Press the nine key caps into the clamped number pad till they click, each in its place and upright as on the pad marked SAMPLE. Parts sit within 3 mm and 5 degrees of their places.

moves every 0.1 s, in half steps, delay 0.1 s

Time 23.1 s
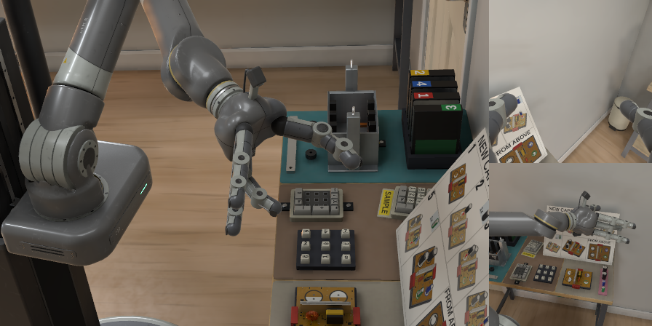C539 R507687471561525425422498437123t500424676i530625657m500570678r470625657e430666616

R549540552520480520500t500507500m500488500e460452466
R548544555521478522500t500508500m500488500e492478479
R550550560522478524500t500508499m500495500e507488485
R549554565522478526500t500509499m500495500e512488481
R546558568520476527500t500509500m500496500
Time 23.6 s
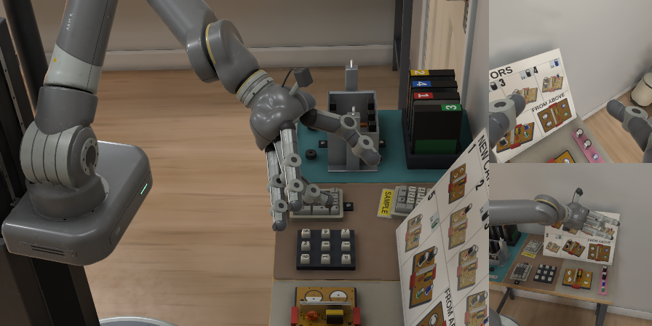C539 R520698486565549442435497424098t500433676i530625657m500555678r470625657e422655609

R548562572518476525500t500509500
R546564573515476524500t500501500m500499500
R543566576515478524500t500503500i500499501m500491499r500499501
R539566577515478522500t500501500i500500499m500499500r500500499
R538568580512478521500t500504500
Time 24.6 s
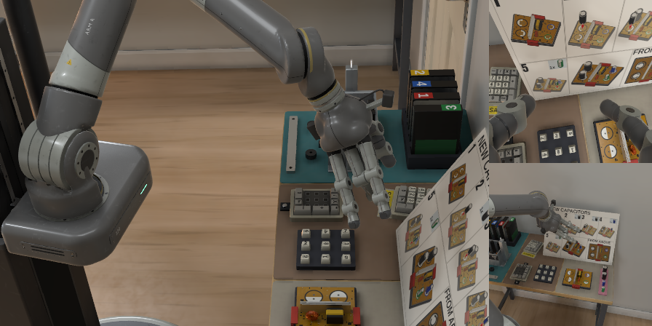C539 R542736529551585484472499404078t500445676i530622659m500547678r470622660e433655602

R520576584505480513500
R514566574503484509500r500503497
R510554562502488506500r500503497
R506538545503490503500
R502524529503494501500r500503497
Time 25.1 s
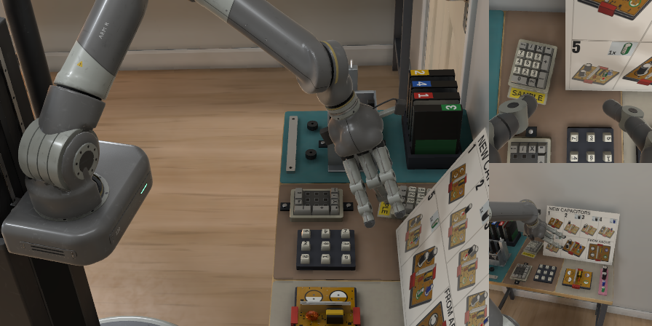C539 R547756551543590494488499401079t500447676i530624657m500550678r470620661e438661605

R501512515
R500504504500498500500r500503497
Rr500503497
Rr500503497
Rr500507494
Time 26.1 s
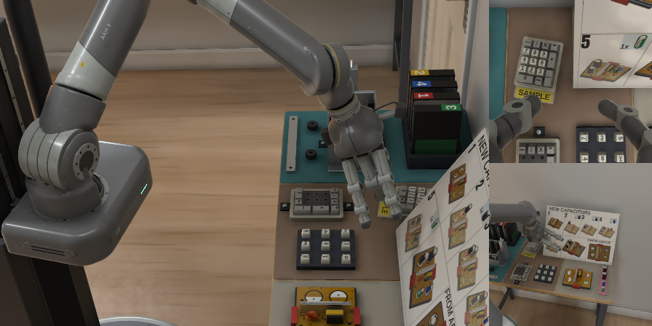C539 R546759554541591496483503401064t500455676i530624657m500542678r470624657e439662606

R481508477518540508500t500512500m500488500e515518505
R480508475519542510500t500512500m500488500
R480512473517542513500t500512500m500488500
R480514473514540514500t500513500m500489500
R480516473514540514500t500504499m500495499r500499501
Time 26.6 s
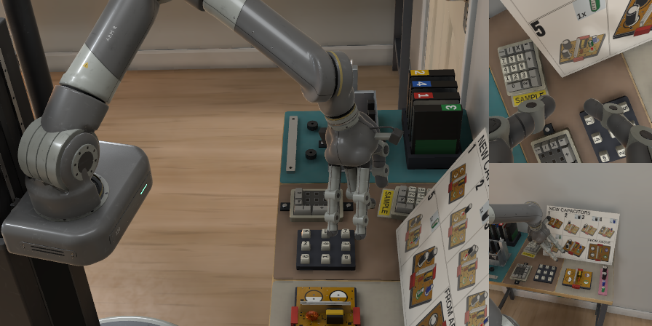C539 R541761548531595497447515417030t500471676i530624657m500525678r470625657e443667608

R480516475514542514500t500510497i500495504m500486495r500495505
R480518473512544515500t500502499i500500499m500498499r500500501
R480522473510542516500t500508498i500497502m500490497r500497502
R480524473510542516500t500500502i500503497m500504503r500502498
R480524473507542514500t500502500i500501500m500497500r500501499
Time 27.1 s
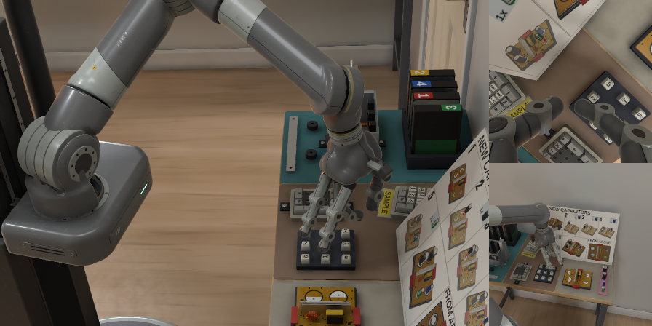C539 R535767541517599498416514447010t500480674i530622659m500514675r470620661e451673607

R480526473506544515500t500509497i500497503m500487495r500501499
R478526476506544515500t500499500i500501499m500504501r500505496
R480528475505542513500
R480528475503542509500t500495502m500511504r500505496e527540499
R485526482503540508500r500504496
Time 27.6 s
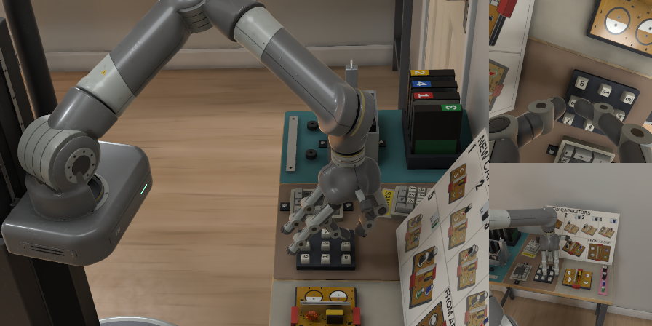C539 R529773535505600499402505483009t500482674i530623658m500514676r470621660e460682605

R489520487502534506500r500502498
R493516492500522504500
R497514497
R500510500500500500500
hold
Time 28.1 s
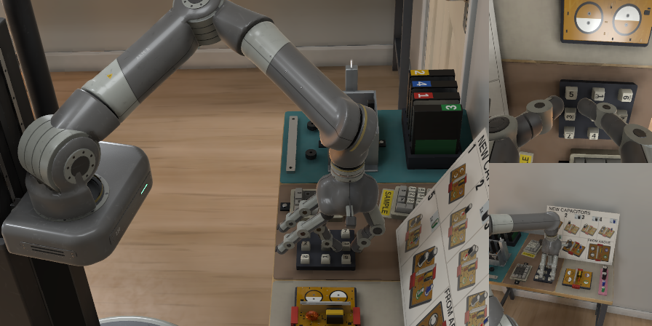C539 R527779532500600500400500509015t500480675i530625657m500519678r470624657e464689605

hold
R500500500
hold
R499510498
R497526499
R497532499
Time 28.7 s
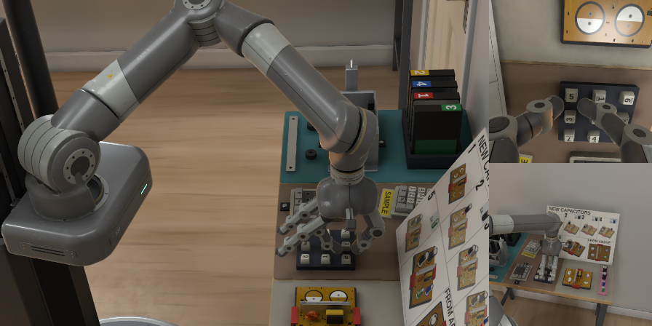C539 R527781531500600500400500509015t500480675i530625656m500519678r470625657e464690605

R497526499
R497514499
R498506501
R500504500
hold
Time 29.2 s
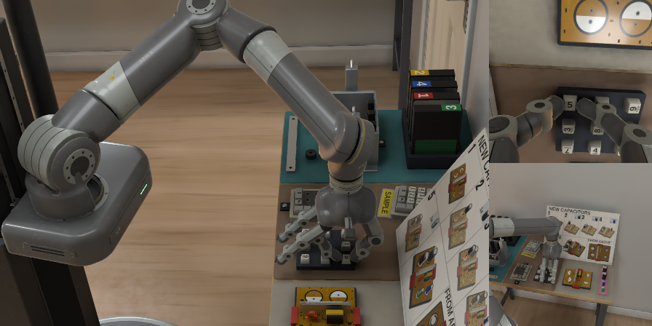C539 R526785531500600500400500509015t500480675i530625656m500518677r470625657e465693606

hold
Rt500504500m500497501
hold
Rm500497501
Rt500499500m500500501
Rt500501500i500498502m500497499r500497502
Ri500496504r500494505
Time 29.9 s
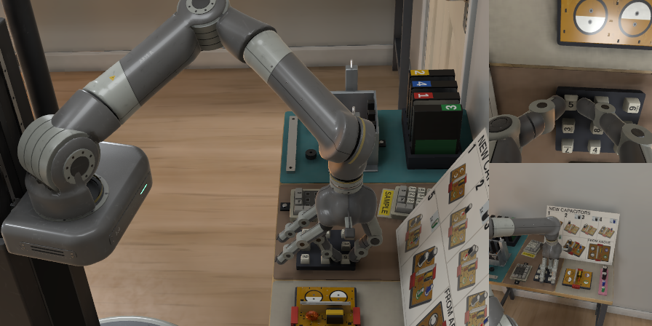C539 R526785531500600500400500509012t500482676i530625657m500517678r470624657e465693606

R500502500t500503499i500495504m500496499r500493506
R500496500i500493505r500494505
R500488500i500493506r500494504
R500478500i500496503r500496503
R498470507500490500500i500496503
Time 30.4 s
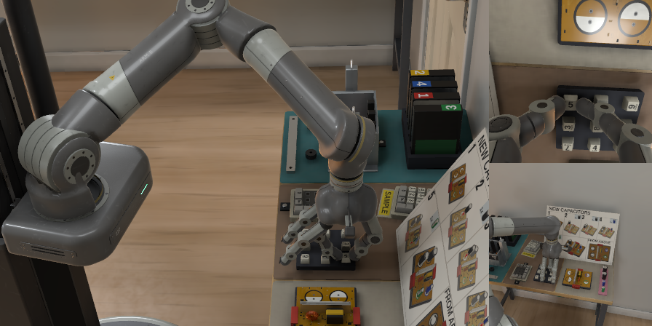C539 R526784531500600500400500509011t500482676i530617663m500516678r470616664e465692606

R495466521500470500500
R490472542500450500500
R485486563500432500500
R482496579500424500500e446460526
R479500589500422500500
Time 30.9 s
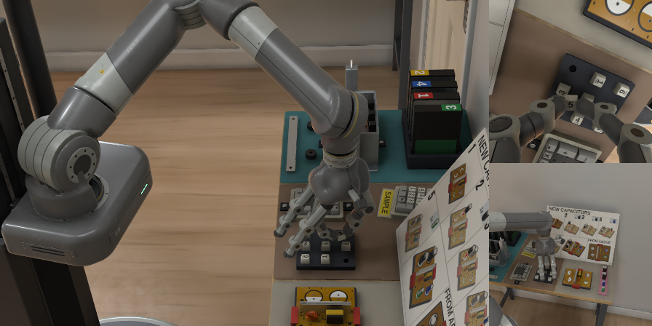C539 R524777542501600500406501466011t500482676i530614665m500516678r470614666e457681608

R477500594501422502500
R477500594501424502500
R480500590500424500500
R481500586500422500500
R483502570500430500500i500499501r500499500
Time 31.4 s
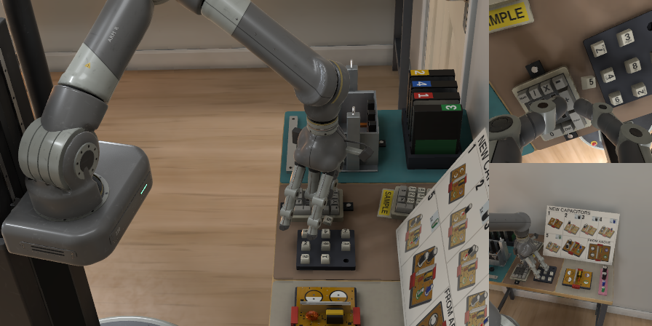C539 R518778568500600500455500411007t500484675i530614665m500514677r470614666e440670613

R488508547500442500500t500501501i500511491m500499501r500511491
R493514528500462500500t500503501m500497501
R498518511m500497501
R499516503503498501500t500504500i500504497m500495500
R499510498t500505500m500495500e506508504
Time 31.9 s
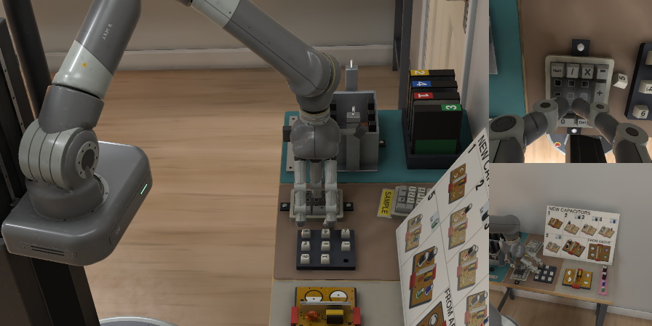C539 R515781577500600500492500400001t500486676i530624657m500511678r470624657e435665612

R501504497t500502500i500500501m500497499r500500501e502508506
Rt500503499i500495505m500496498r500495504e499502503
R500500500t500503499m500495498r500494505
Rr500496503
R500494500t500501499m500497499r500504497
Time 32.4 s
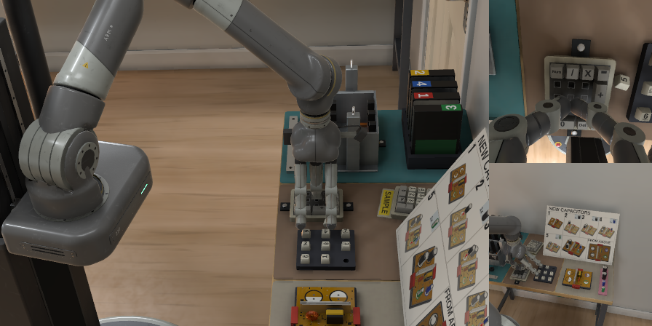C539 R515782577500600500492500400000t500489676i530621661m500509678r470618663e436666613

R500486500t500496499i500503498m500503499r500505496
R500480496500486500500t500492500i500505496m500508500
R502480489500462500500t500491500i500505495m500510500r500505496
R504486477500438500500r500505496
R506494464500422500500i500503497r500505496
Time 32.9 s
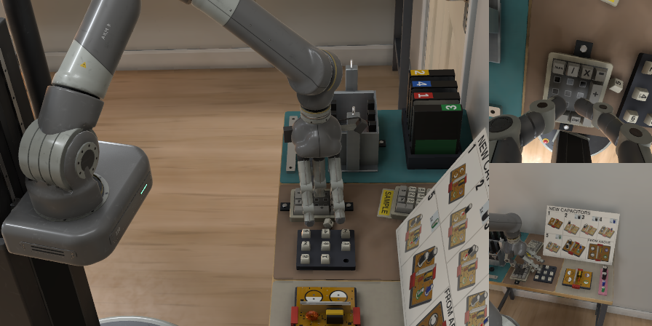C539 R516778575500600500512500401011t500481676i530622659m500516678r470621661e435662609

R508498457500414500500i500503497r500503497e522466443
R508500452500410500500i500503497e521470441
R507500455500410500500i500503497e520470437
R507498455500410500500i500503497e518474440
R506506464500420500500i500503497
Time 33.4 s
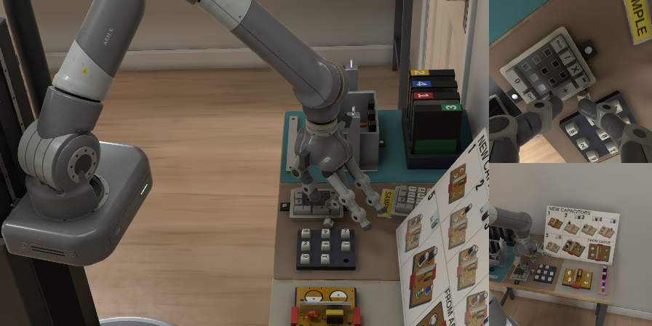C539 R518778565500600500576500435016t500479676i530620661m500519678r470624657e441653593

R504518475500436500500
R501522487499458498500i500503497
R500520494i500503497
R499512498500498500500i500503497
R501506502i500503497
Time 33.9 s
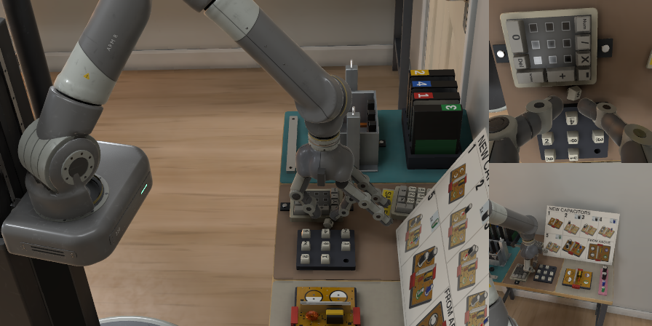C539 R518782559500600500598500481016t500479676i530617663m500519678r470624657e445651584

hold
Ri500505496
Ri500506495
R499504498
R499512498i500505496
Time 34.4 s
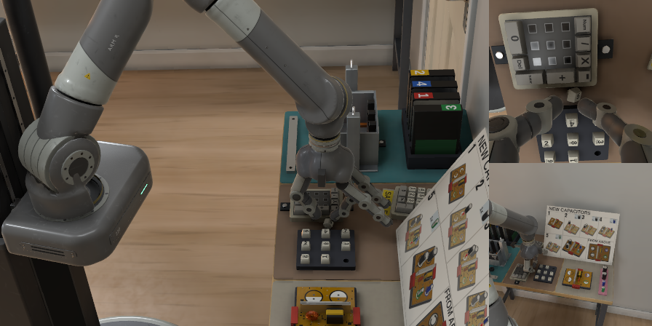C539 R519782559500600500598500481016t500479676i530618663m500519678r470624657e446652584

R498514501i500505496
R498510501i500505496
R496504501i500503497
R494502502
R491500503
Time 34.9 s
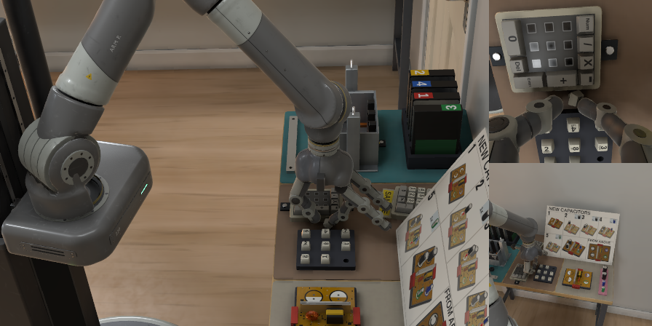C539 R518785559500600500598500481016t500479676i530623658m500519678r470624657e447652584

R486496503i500501499
R482496504
R483498506
R489500506
R492500503
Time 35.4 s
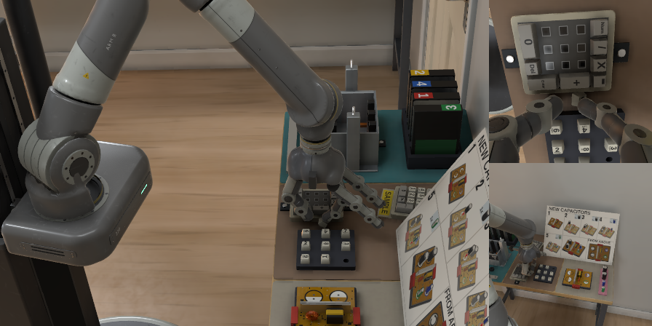C539 R514785561500600500598500481017t500479676i530624657m500519678r470624657e444650584

R496496501
R500492500
R506488498500506500500
R509484497500512500500
R513484495500516500500
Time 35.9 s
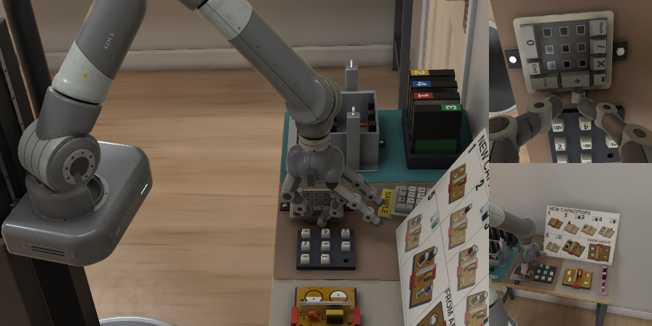C539 R514783560500600500598500478017t500479676i530624657m500519678r470624657e443650584

R519490493500518500500
R515496494500514500500
R508498497
hold
hold
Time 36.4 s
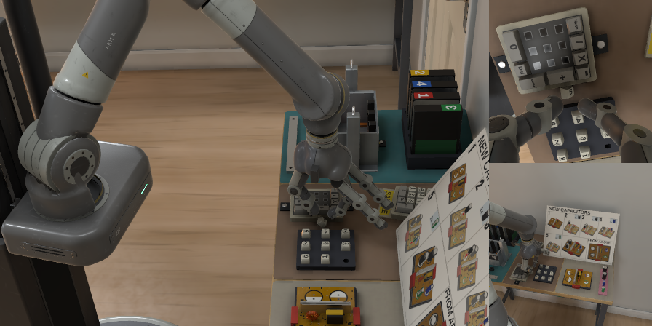C539 R518780559500600500594500467017t500479676i530624657m500519678r470624657e444651585

Rm500499500
R494502502496494489500t500502500m500497499e479490508
R491506503494488477500t500506498i500496504m500490497r500496504
R489508504492486473500t500502499i500500501m500497499r500500501
R491512503492486473500t500506498i500496504m500491497r500495504
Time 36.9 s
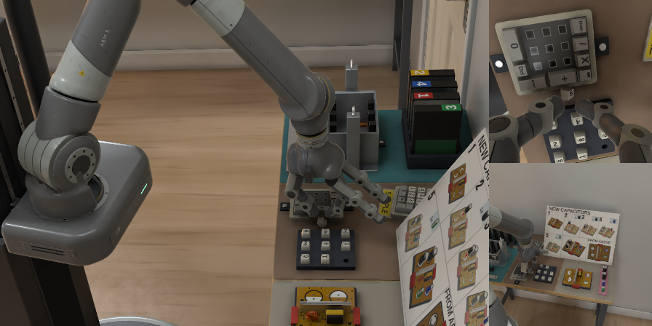C539 R517781560511599497596488473008t500482675i530623658m500514676r470623658e440648586

R491514503493486475500t500498501i500502498m500504502r500502498
R490514502494488479500i500502498m500505502
R494514500498494488500r500503497
R498514501r500505496
R500512500
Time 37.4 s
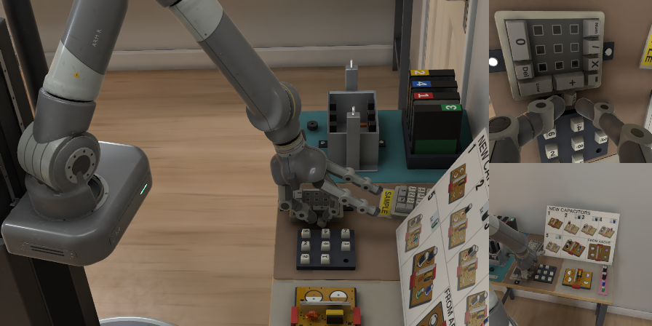C539 R515785560528596495594471483011t500481675i530624657m500516678r470621660e434643581

R500510500r500503497
Rr500504496
R501502502
Rt500499501
hold
Rt500503501m500496500r500504497
Rt500504500m500495500
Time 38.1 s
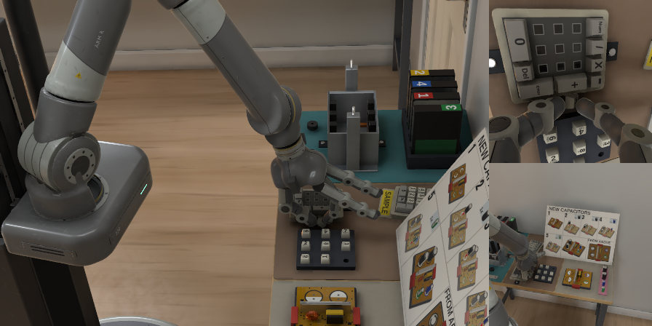C539 R515787560528596495594471483012t500481676i530625657m500517678r470621660e435644581

R498500501t500505500m500495500
Rt500503500m500500499
R500500500t500501499i500498502m500498499r500499501
Ri500496503r500497503
Rm500497499r500496503
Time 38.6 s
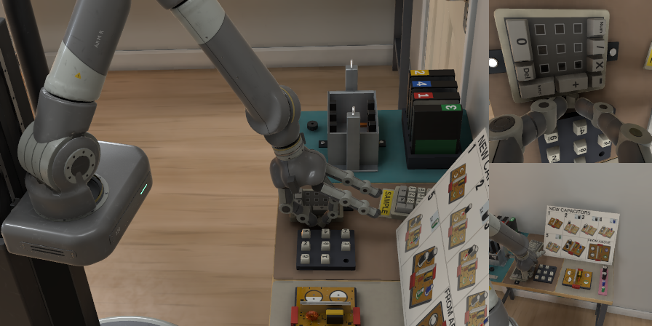C539 R515787560528596495594471483008t500484676i530625657m500515678r470624657e435644581

R500498500r500498502
R499494498i500498502r500499501
R499488498r500498501
R499484496t500501500r500499500
R498480494r500500499
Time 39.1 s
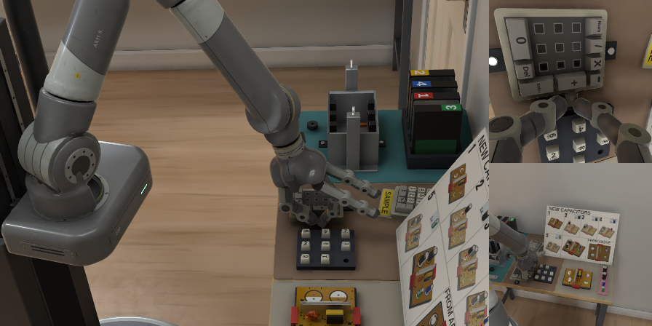C539 R515785560528596495594471483006t500484675i530620661m500513677r470621661e434643581

R500476494t500502501i500505495m500498501r500506495
R499476492t500504501m500497501
R498482494t500505500m500496500
R499490496t500506500m500495500
Rt500502499i500500501m500498499r500498502
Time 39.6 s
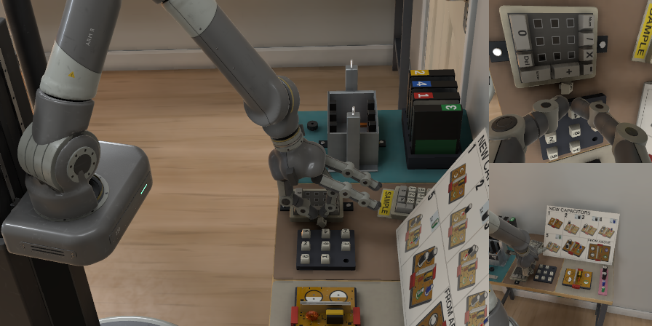C539 R514780558529596495594471483000t500487676i530624657m500510678r470625656e430641579

Rt500502499i500498502m500497499r500496503
Rt500502499i500496504r500495504
Ri500496504m500497499
R500496500501516502500t500500499i500498502m500499499r500499501
R503488501502540506500t500495500i500500499m500504500r500502499
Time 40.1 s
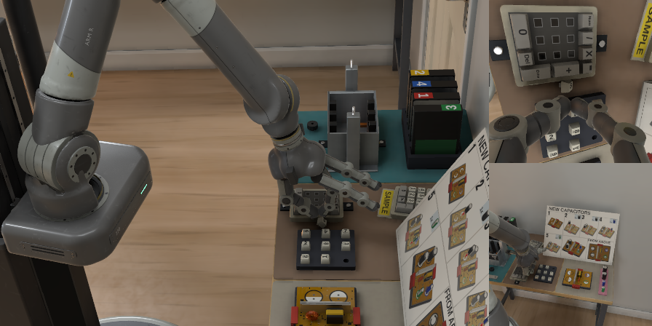C539 R514779558528596495594471483000t500489676i530622660m500509678r470621660e430641579

R504488505503566509500t500490500i500503497m500510500r500504497
R504496505504588511500t500489500m500511500
R506500504506598511500i500503497
R508502504507600508500i500503497r500501499e529576583
R507502502508600505500
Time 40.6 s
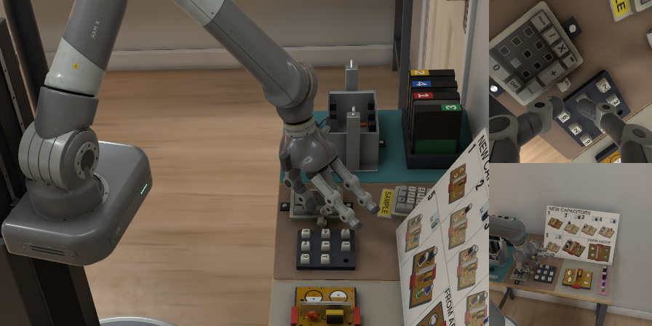C539 R515777559514598485565480426017t500479676i530620661m500519678r470623658e431653601

R507502502510598503500i500503497r500502498
R506502500511598502500i500503497e535558532
R504502500513598500500i500503497
R504502500512600498500
R504502500511598494500i500505495
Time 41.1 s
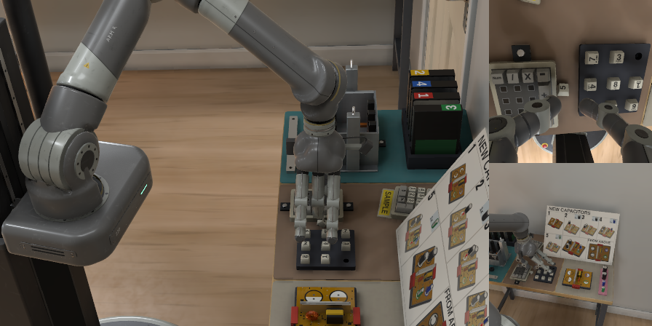C539 R516778560498599490476490403021t500477676i530616664m500521678r470623659e440670613

R502502499508598493500i500506495
R501502502508600493500
R503502501506600493500e505556532
R504502500503598497500i500505496
R503508503500588500500i500505496
